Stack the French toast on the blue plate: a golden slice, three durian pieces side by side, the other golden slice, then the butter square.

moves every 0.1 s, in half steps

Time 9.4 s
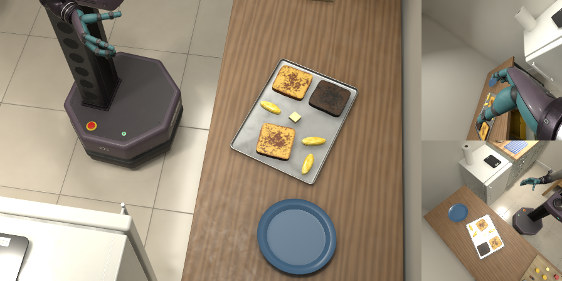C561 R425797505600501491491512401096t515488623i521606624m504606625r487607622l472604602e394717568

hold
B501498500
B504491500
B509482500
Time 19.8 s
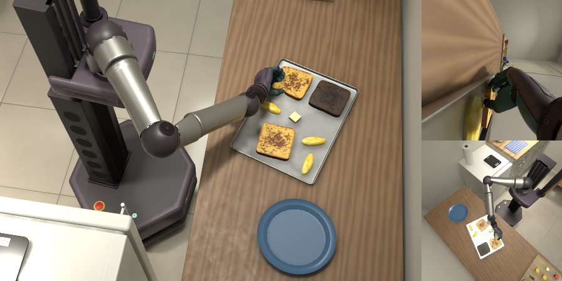C561 R549878513574563525474492596026t515526625i521569626m504564625r488564622l472566609e461806422

R498500499502504501500t501506499i500493499m500499500r500496500l500496500
R498500499502504501500t501510497i500491498m500498499r500496500l500496500
R498500499502504501500t501513497i500490498m500497499
R498500499504504501500i500491498m500497499
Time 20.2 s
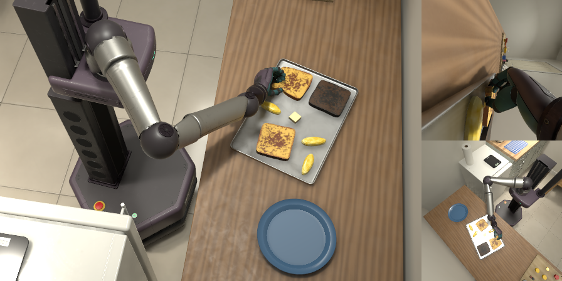C561 R549878513574563525476490597017t515532623i520565626m504563625r488559622l472561609e460807422

R498500499504504501500r500499500
R498500499506504502500t501507498i500493498m500498500r500499500l500499500
R500500500506504502500t501507498i500493498m500498500r500498500l500498500
R500500500507506504500
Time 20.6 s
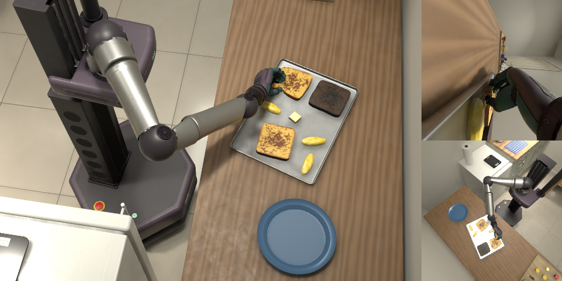C561 R549878513574563525478487597013t515535623i521563625m504561625r488558622l472560609e459809421

R500500500507506504500t501505499
R498500499506506502500t500501500i500496499
Rt500499500i500497499
Rr500499500l500499500
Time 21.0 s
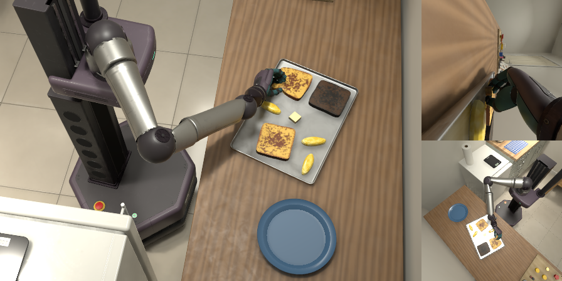C561 R549878513574563525482484597015t514532623i521563625m504561625r488557622l472559609e458811421

hold
hold
R501486502499500504500t501503500i500497500
R505470503496500509500
R513446507494500515500
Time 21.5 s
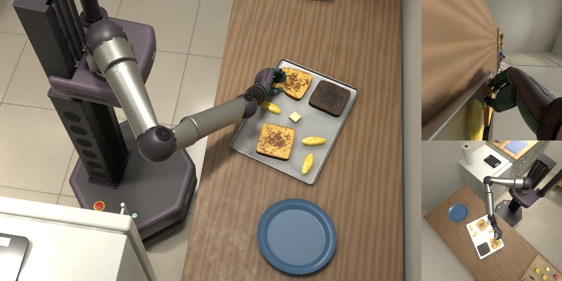C561 R549877513573564524482484597015t514532624i521563626m504560625r488556622l472558609e459808421

R520430509492500521500i500496499
R528418512491500527500r500499500l500499500
R534412513489500532500
R541406517488500536500t501502500
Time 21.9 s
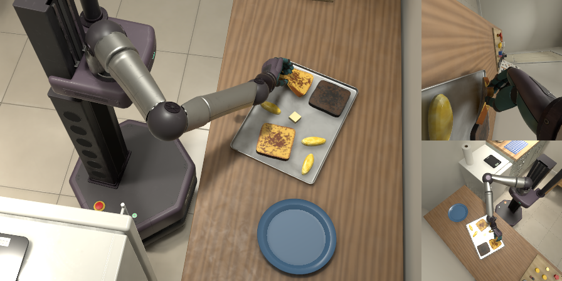C561 R553865514563575521484486598014t515532624i521562626m504560625r488555622l472558609e468786427

R548400521488500538500t501501500i500498500m500500501
R552394522486500536500
R551394520487500534500
R539402510490502528500i500497499m500499500r500499500l501499500
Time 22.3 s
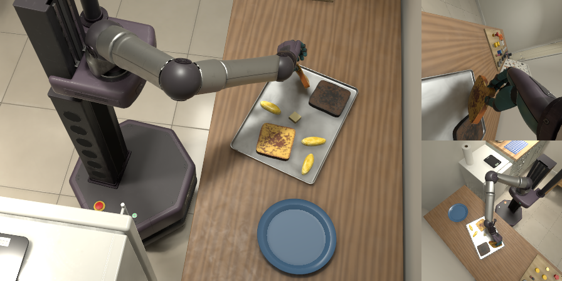C561 R560850517545588515486490599015t515531624i521562626m504560625r488555622l472557609e477764443

R526414495492506521500
R514430464496516514500
R505442433498524508500
R500456399499536504500t500502500
